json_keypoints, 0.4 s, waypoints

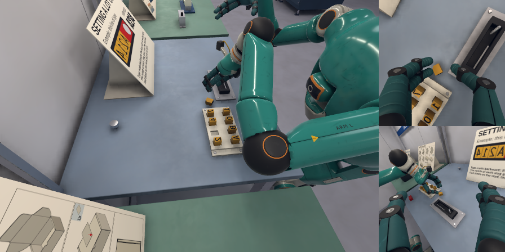R 454 -217 230, 41 88 -23, 85 -46 -23, 126, tips 0 -75 146, 12 74 147, -12 74 147. L 501 16 74, 39 -22 -89, -72 -67 -15, 32, tips 0 25 146, 12 -24 147, -12 -24 147. Base. Camera 514 565 495, 9 -63 -77, -99 -14 0
{"right": {"points": [404.5, -322.9, 258.0, 391.7, -183.5, 247.2, 516.5, -251.2, 212.9], "thumb": [0.0, -74.9, 145.6], "index": [11.5, 73.6, 146.7], "middle": [-11.5, 73.6, 146.7]}, "left": {"points": [453.6, 42.7, 181.3, 482.3, -1.0, 70.2, 519.7, 33.9, 78.3], "thumb": [0.0, 25.0, 145.6], "index": [11.5, -24.0, 146.6], "middle": [-11.5, -23.9, 146.7]}, "base": [0.0, 0.0, 0.000]}

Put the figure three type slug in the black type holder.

{"left": {"points": [467.3, 43.8, 176.5, 498.0, 12.6, 61.8, 527.6, 54.1, 70.0], "thumb": [0.0, 24.7, 145.5], "index": [11.5, -24.6, 146.6], "middle": [-11.5, -23.6, 146.7]}, "base": [-0.1, -0.1, 0.000]}
